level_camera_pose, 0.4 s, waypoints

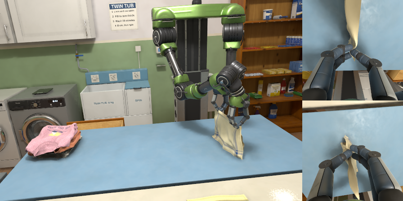R 372 437 914, -9 99 -13, -99 -10 -9, 0, tips 0 -10 144, 12 2 146, -12 4 147. L 354 437 1132, -10 99 -4, -99 -10 -9, 0, tips 0 2 144, 12 -8 146, -12 -8 146. Base. Camera 1458, -2 31 95, 100 6 0
R593609478491599487401490491000t500500500i500500500m500500500 L588609533490599496401490491000t500500500i500500500m500500500 B500500500

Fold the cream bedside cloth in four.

R600615479487598486401485491000t500525486i500478488m500478487 L596615534486599496402485491000t500475483i500521490m500520490
